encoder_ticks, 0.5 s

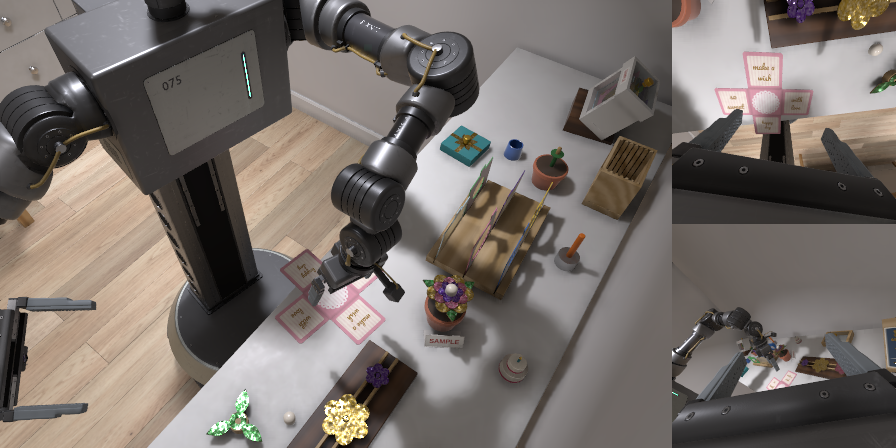R joints 0 57 45 123 -65 29 -80, 433 -389 1219, 60 80 -11, 72 -59 -37, 110. L joints 100 2 -109 87 -69 25 -13, 468 10 976, -25 -6 -97, -15 -98 10, 110. Torso joints 780. Camera 823 -320 1806, -45 40 -80, 67 74 0
2048,2697,2564,3452,1306,2376,1137,110,3183,2067,808,3043,1264,2335,1906,110,780

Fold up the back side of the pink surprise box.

2047,2696,2565,3452,1306,2376,1135,110,3215,2050,762,3028,1251,2318,1906,110,780
